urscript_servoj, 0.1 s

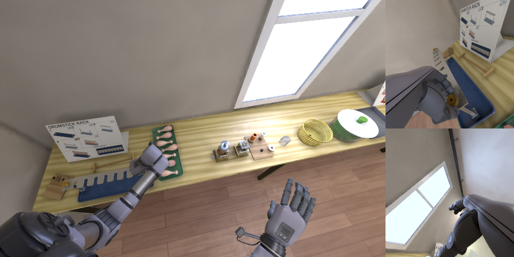R joints -25 3 138 164 14 -164, 447 -165 519, 89 -5 -45, 45 1 89, 96, tips 15 -12 123, 26 105 124, 5 106 125, -16 106 122, -40 102 103. L joints -7 11 91 -16 -110 132, 275 433 198, 0 -1 -100, 71 -71 1, 31, tips 15 -24 124, 23 -70 125, 5 -70 126, -11 -40 66, -27 -38 59. Torso joints 783. Base. Camera 218 38 1043, 45 30 -84, 55 -83 0
servoj([-0.4296, 0.0524, 2.4050, 2.8578, 0.2416, -2.8570]) # right
rq_move(0) # right
set_thumb([0.015, -0.012, 0.123]) # right
set_index([0.026, 0.105, 0.124]) # right
set_middle([0.005, 0.106, 0.125]) # right
set_ring([-0.016, 0.106, 0.122]) # right
set_little([-0.040, 0.102, 0.103]) # right
servoj([-0.1191, 0.1928, 1.5906, -0.2714, -1.9181, 2.2983]) # left
rq_move(173) # left
set_thumb([0.015, -0.024, 0.124]) # left
set_index([0.023, -0.070, 0.125]) # left
set_middle([0.005, -0.070, 0.126]) # left
set_ring([-0.011, -0.040, 0.066]) # left
set_little([-0.027, -0.038, 0.059]) # left
set_torso([0.783])
set_base([0.000, 0.000, 0.0000])

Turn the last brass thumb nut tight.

servoj([-0.1188, 0.1920, 1.5910, -0.2730, -1.9193, 2.2950]) # left
rq_move(180) # left
set_thumb([0.015, -0.026, 0.124]) # left
set_index([0.023, -0.068, 0.125]) # left
set_middle([0.005, -0.066, 0.125]) # left
set_ring([-0.012, -0.040, 0.066]) # left
set_base([0.000, 0.000, 0.0001])
